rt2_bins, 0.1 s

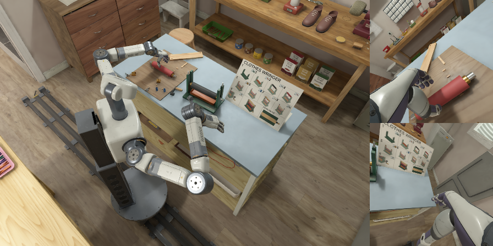R 462 -192 1152, 0 0 -100, 99 -17 0, 96, tips 15 -12 123, 21 106 124, 4 106 125, -13 107 122, -28 104 102. L 467 614 935, -1 0 -100, -90 -43 1, 56, tips 15 -11 124, 21 -82 125, 4 -82 126, -13 -83 121, -27 -85 109. Base. Camera 55 -871 2293, 21 54 -81, 93 -37 0

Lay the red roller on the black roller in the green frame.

0 128 128 128 128 128 128 0 128 128 128 128 128 128 128 128 128 128 128 128 128 128 128 127 129 125 128 127 130 107 128 128 128 128 128 128 128 128 128 128 128 128 128 128 128 128 128 128
